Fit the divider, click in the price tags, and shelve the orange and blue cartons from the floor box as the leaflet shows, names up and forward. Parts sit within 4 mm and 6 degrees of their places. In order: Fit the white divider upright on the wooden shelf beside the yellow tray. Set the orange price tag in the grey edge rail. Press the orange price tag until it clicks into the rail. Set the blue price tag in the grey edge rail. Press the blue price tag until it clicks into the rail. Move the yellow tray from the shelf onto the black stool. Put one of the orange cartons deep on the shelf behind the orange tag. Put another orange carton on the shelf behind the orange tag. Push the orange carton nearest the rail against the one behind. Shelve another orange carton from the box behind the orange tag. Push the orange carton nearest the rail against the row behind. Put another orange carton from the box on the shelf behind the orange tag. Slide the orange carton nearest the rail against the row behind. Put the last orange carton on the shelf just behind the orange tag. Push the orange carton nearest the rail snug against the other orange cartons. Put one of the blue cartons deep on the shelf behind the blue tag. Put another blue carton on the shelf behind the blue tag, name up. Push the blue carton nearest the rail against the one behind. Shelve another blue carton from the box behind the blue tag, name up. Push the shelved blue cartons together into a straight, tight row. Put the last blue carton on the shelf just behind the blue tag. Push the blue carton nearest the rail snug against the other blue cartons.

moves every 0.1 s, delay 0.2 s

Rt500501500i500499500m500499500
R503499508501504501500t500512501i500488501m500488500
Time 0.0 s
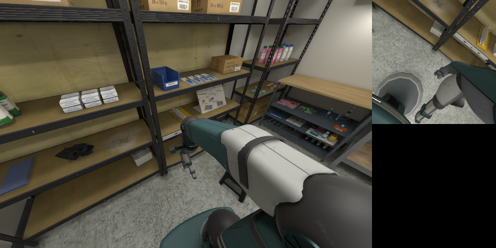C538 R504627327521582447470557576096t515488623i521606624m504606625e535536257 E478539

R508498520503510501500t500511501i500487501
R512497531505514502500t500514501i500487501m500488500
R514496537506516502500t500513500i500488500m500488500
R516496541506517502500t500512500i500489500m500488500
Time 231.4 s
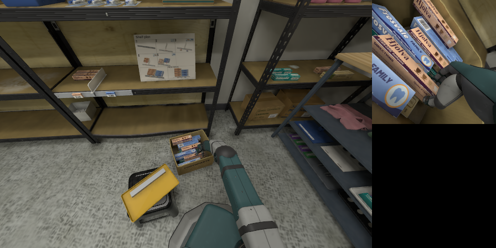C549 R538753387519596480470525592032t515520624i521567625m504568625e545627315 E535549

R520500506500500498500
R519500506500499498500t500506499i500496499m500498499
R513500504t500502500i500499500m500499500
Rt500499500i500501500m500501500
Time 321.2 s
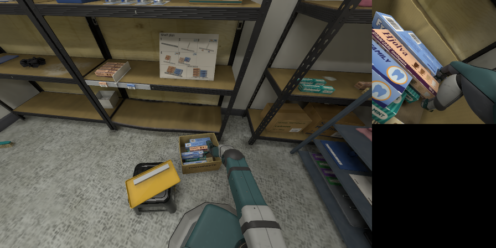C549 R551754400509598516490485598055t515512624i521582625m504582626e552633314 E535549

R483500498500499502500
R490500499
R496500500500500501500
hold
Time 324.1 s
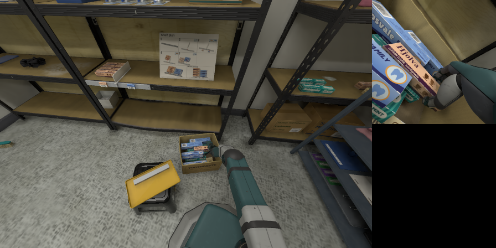C549 R554754400510598516490485598041t516518624i521574625m504575626e554633314 E535549

Rt500495500i500505500m500505500
Rt500493500i500507500m500507500
Rt500496500i500505500m500505500
Rm500502500
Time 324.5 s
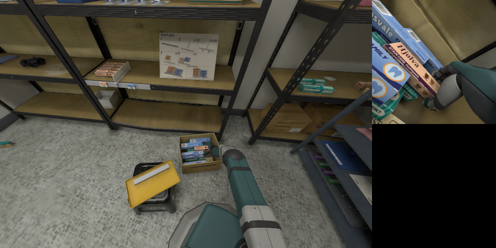C549 R555754400510598516490485598051t516513624i521579626m504580626e554633314 E535549

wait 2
R499499500
R493499499500500501500
R486500499500500502500
R483500498500500502500
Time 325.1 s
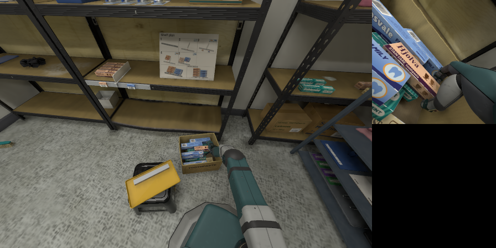C549 R553754400510598516490485598056t515511624i521582625m504582626e554633314 E535549

R483500498500500502500
R483500499500500503500
R484501498
R490500499
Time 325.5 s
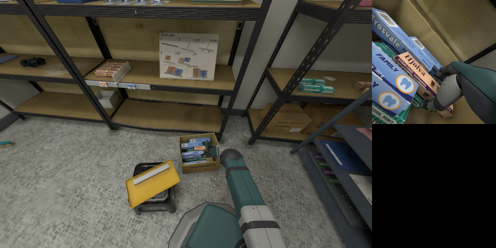C549 R546754399506599516490485598056t515511624i521582625m504582626e551633314 E535549

R495499500500500500500
R498500500
Rt500506500i500495500m500494500
R500500500500500500500
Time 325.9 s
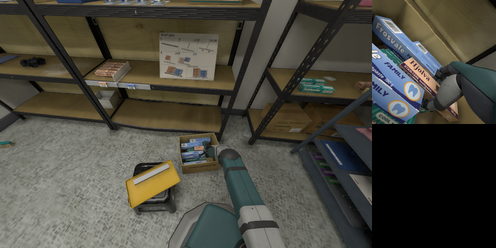C549 R543754399505599516490485598055t515511624i521582625m504582626e549633314 E535549

Ri500495500m500494500
Rt500504500i500495500m500494500
Rt500504500i500495500m500494500
Rt500499500i500495500m500499499
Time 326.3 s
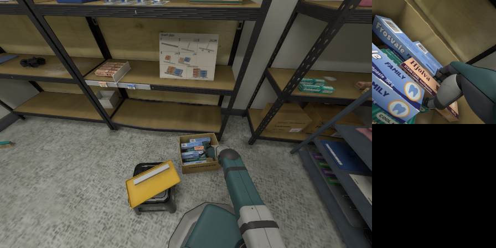C549 R543754399505599516490485598043t516517624i521575626m504575626e549633314 E535549

Rt500501500i500499500m500498499
Rt500507499i500497499m500497499
Rt500513498i500495499m500495499
Rt500515498i500492499m500495499
hold
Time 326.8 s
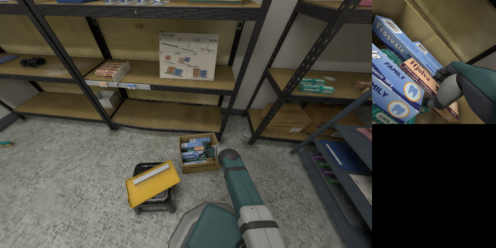C549 R543754399505599516490485598041t515518624i521573625m504574626e549633314 E535549

Rt501514498i500491499m500493499
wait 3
R499490499
R498478499
R498465501
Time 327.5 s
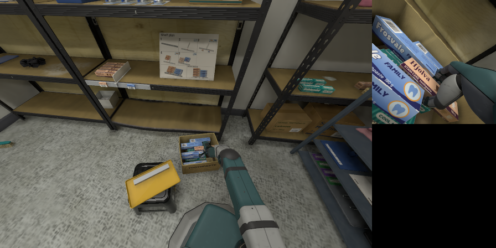C549 R543752398505599516490485598040t516518625i521573626m504573626e549631315 E535549

R498457501
R498449501
R498446500499499500500
R494446500
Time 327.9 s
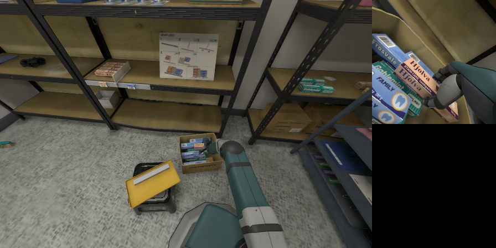C549 R542733399504599516489484598040t516518625i522573626m504573626e549613316 E535549

R488447499500498500500
R478451498500496500500
R470455498500495500500
R465458497499494500500
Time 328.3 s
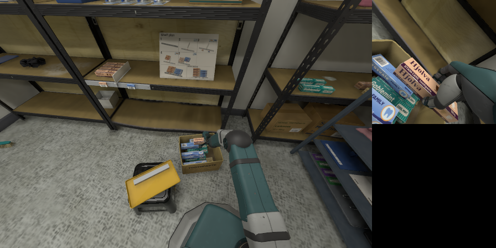C549 R537714398504599516486484598040t516518625i522573626m504573626e546593313 E535549

R463459497499494500500
R462460497500494500500
R462460497500494500500
R462460497500494500500
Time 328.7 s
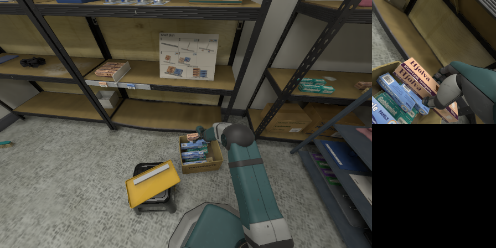C549 R520694397502599516476485596040t516517625i522573626m504573626e540580307 E535549

R462460497500494500500
R461460497500494500500
R461460496500494501500
R462460496500494501500
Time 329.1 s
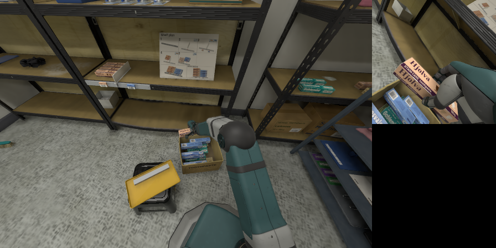C549 R504677396501599516468485593040t516517625i522573626m504573626e534570300 E535549

R462460495500494500500
R462459493500494500500
R462459492500494500500
R463460490500494501500
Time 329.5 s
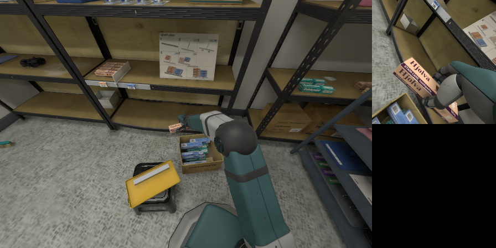C549 R490662394499599516460485591040t516517625i522573626m504573626e530563293 E535549

R463461489500494501500
R463460488500494500500
R463460487500494500500
R464460485500494501500
